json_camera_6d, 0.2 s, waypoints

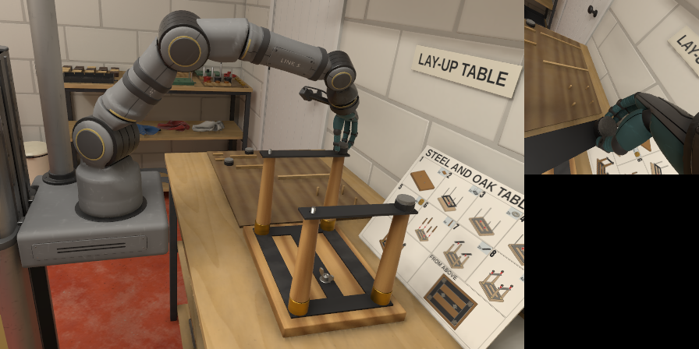R 194 -70 974, -10 92 39, 64 -24 73, 28, tips 12 18 104, 20 59 105, 5 58 105. Base. Camera 571, 9 -91 -40
{"arm": {"position": [0.194, -0.070, 0.974], "rotation": [-0.764, -0.319, 0.561, 0.638, -0.244, 0.730], "gripper": 0.028, "thumb": [0.012, 0.018, 0.104], "index": [0.020, 0.059, 0.105], "middle": [0.005, 0.058, 0.105]}, "base": [0.000, 0.000, 0.000]}

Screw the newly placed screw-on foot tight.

{"arm": {"position": [0.193, -0.069, 0.974], "rotation": [-0.217, -0.410, 0.886, 0.972, -0.004, 0.236], "gripper": 0.013, "thumb": [0.015, 0.033, 0.101], "index": [0.019, 0.053, 0.104], "middle": [0.005, 0.052, 0.103]}, "base": [0.000, 0.000, 0.000]}
